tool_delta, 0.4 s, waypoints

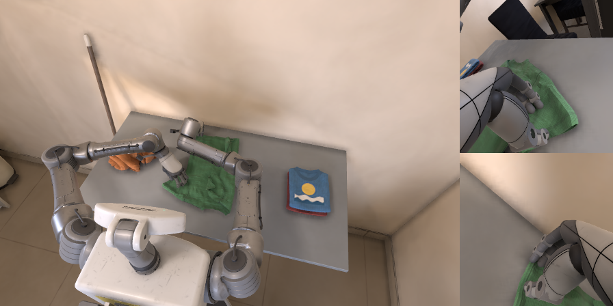R -162 1086 949, 0 100 3, 13 -3 99, 32, tips 15 27 134, 25 74 136, 7 76 135, -11 74 132. L -235 1087 685, 2 100 -2, -77 3 63, 34, tips 15 -26 134, 25 -75 135, 7 -76 135, -11 -74 132. Base. Camera 1104, 1 79 62, 100 -1 0

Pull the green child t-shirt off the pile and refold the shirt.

R499496504500500500468t503532490i499481494m500488497r500494500 L500497504501500500466t503465489i498521494m500512496r500508500 B500500500
